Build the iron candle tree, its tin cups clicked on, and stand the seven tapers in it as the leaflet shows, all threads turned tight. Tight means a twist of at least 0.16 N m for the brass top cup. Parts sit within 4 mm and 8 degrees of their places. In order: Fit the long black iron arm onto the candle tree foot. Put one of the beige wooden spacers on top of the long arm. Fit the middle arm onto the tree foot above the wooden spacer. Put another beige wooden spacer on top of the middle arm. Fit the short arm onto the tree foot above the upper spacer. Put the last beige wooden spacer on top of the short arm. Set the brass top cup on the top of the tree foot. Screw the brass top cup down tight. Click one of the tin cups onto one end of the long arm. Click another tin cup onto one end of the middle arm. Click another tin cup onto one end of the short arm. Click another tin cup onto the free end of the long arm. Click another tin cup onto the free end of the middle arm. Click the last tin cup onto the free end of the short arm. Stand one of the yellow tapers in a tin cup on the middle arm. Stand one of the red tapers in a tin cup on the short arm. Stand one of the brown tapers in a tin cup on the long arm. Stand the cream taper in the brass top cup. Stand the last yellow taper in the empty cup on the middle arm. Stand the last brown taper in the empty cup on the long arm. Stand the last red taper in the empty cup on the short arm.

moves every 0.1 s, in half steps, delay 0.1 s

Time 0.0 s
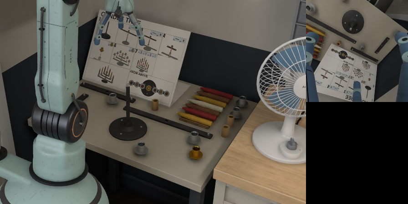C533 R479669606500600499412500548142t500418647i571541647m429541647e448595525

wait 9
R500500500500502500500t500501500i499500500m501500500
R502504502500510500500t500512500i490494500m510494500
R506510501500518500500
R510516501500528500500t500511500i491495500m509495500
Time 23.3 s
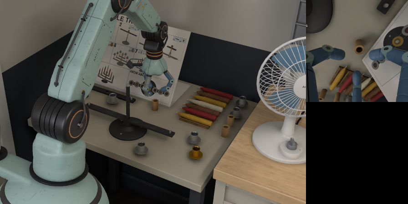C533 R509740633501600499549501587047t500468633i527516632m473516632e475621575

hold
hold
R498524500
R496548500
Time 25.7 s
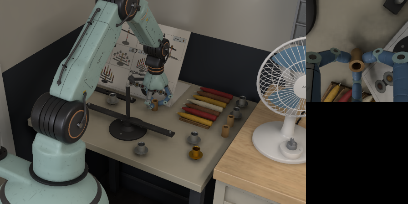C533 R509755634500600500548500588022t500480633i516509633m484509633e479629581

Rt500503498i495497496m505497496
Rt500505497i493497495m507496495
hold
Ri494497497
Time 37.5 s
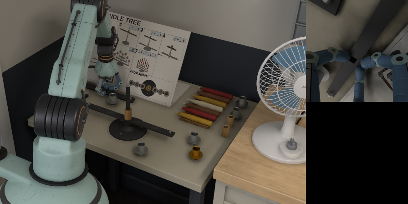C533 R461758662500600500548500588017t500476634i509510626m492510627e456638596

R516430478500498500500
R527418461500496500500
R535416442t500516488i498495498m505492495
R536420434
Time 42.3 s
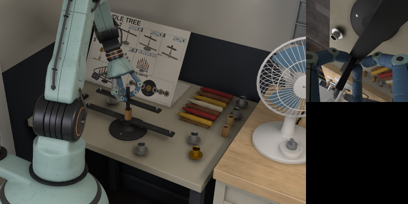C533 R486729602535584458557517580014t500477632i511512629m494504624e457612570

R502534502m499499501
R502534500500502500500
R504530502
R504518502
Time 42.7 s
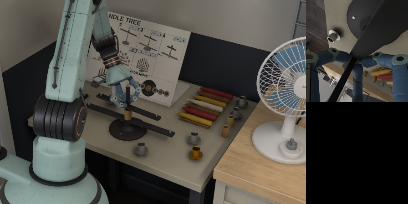C533 R486735602539581456558516580014t500477632i511512629m495504624e457616576

hold
Ri500490499m500499501
hold
R504510500t500512491i498496499
Rt500504497i500497500m500499500
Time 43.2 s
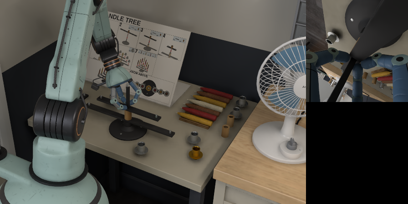C533 R486737602539581455558516580013t500477632i509512627m495504625e457617578

Rt500499502i501500501m499500500
Rt500498505i503501501m497501499
Rt500497508i505503501m495503500
hold
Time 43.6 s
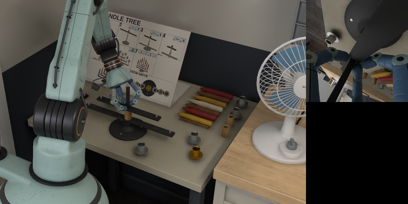C533 R486738602539581455558516580017t500474634i510512627m494505624e457617578

Rm497502501
R500500500t500501500
Rt500500498
Rt500502496
Rt500501496
hold
Rt500501498
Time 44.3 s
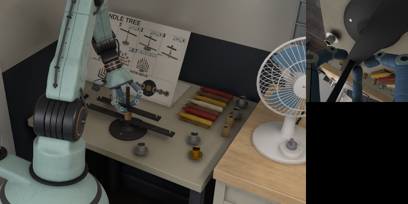C533 R487739602538581455558516580023t500473636i514514627m490507625e458618578

hold
Rt500501499
hold
Rt500500499
hold
hold
hold
hold
Rt500501500
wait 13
Rt500501500
hold
hold
hold
Rt500501499
hold
hold
hold
hold
hold
hold
hold
hold
hold
hold
R498496502
R489478513
R480458526
R484452548503500506500t500503500i506502501m494503502
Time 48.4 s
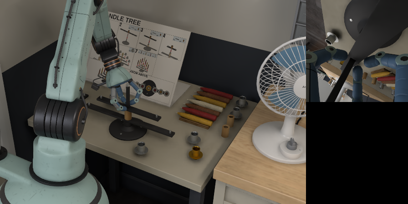C533 R486737603538581455558516580023t500473634i514514627m490507625e457617577

R502460564507500511500t500496501i510502503m487507505
R537480569510498517500t500496499i511501504m486507506
R570498562512494523500i508500504m488506505
R592508536512488525500t500498498i505500502
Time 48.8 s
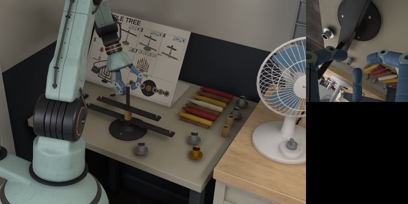C533 R487729616532585459557517581036t500471634i521516630m481512629e458617577

R603510506510484521500i503500501m496502502
R605510484510482517500t500499500i502500501
R604510474509482515500t500499500
R603510466509482515500
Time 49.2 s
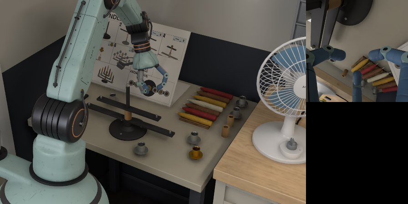C533 R508731619520593469545519587045t500469632i526516632m474515632e469618575

R601512464509480513500m499500500
R601512462509480511500
R599512463509480509500
R597512461509480507500
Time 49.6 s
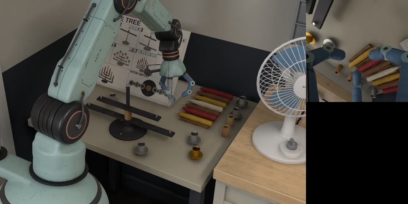C533 R530734612513597478530517594046t500469632i527516633m473516632e480620570

R597512459509480507500
R599510459511478507500
R596512457509478505500
R594512457508480503500
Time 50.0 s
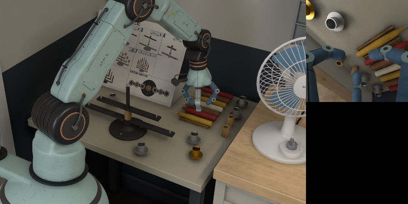C533 R551737603509599487514512598046t500469632i527516633m473516632e491623566

R589510462508482503500
R569508469508484501500
R548506477506490499500
R525502488502494500500
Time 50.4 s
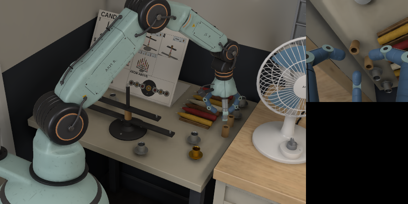C533 R570739595507600494500505600046t500469632i527516633m473516632e501629562

R506502497500498500500
hold
hold
R498524500
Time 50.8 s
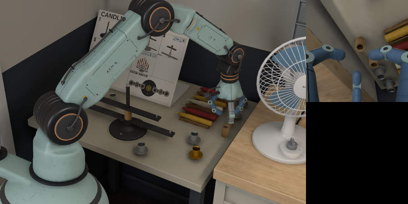C533 R573739594507600496498504600046t500469632i527516633m473516632e503630561

R496548502
R496558502
R498556502
R500546500
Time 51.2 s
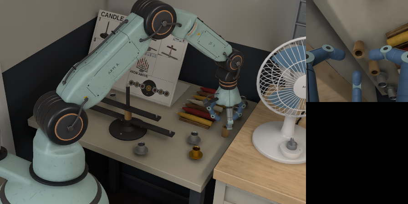C533 R572748594507600496498505600046t500469632i527516633m473516632e505634562

R500532500
R498516500
R498504500
hold
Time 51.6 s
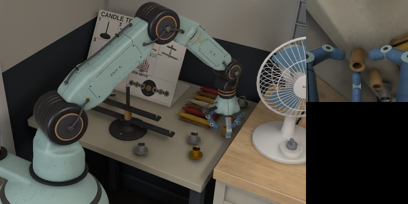C533 R572755594508600496498505600046t500469632i527516633m473516632e507638564

Rt500504500i496497500m504498500
hold
Ri496498500m504498500
Rt500506500i495498500m504498500
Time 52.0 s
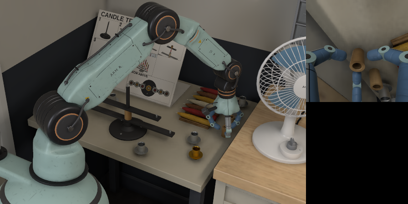C533 R572755594508600496498504600040t500472632i524513633m476514632e507637564

Ri495498500m504498500
Rm504498500
Rt500503500i496497500m504498500
Rt500503500i496497500m504497500
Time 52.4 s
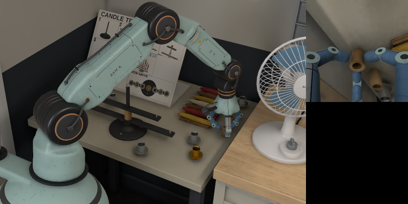C533 R572755594508600496498504600030t500477632i519511633m480512632e507637564

Ri496497500m504497500
Rt500503500i495497500m504497500
Rt500504500i498499500m502499500
Rt500500499i498499498m502499498
Rt500502498i495498496m505498497
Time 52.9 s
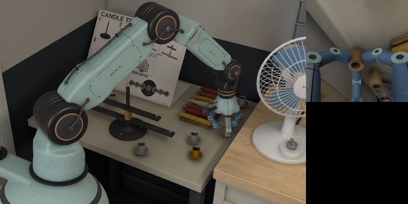C533 R572755594508600496498504600022t500480633i516509634m483509633e507637564

Rt500504496i492496494m508496494
Rm507496496
Rt500504498i493496496
hold
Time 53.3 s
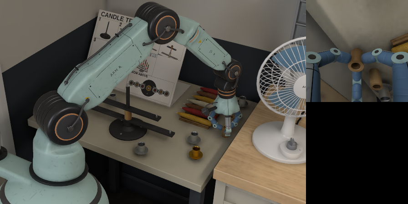C533 R572755594508600496498504600021t500481631i515508632m484509631e507637564

hold
R500472500
R494442501500498500500
R468426503500492502500
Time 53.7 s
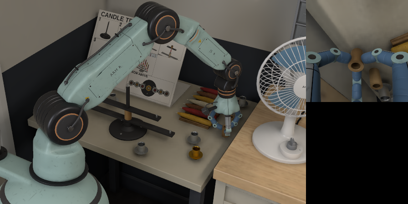C533 R572753594508600496498504600020t500480632i515508632m484509632e507636563

R440426506498486502500
R420432507496480504500
R410440508498476504500
R406446509498476504500
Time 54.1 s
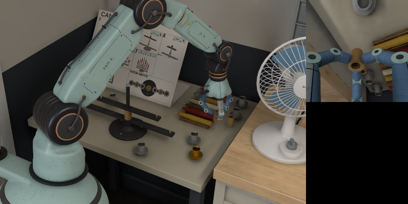C533 R560737595507600496488505599020t500480632i515508632m484509632e496623561

R404446507498476504500
R404446507498476504500
R402446509498476504500
R400448509501476506500
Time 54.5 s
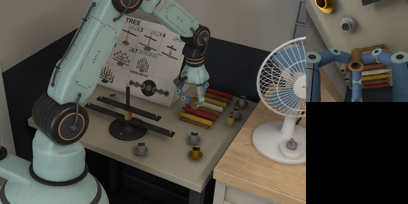C533 R540725597506600496470505595020t500480632i515508632m484509632e480611556

R402452507501476506500
R402450507500474504500
R400450507500474504500
R398452508501474506500
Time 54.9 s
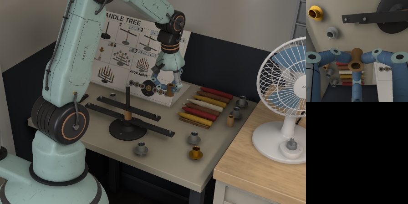C533 R519714599504600497453504588020t500480632i515508632m484509632e466602548

R400456507501474506500
R402458507502474504500
R404462507502474504500
R424474505501480506500
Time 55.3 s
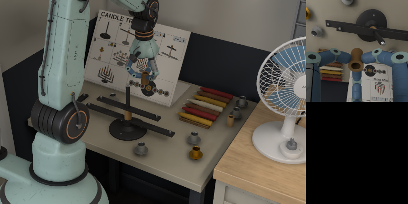C533 R496703600503600499436502577020t500480632i515508632m484509632e454597537

R446484505501486506500
R472492505
hold
R500500500
